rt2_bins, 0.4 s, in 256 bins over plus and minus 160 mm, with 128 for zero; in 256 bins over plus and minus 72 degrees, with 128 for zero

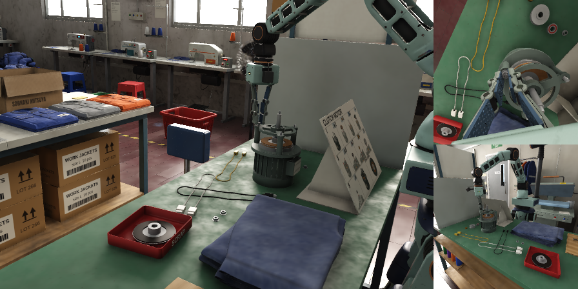R 580 -109 212, 0 0 -100, -64 -77 0, 12. Base. Camera 64 1067 520, 48 -82 -31, -86 -51 5

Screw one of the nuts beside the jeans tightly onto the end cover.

0 127 129 128 128 128 46 255 128 128 128
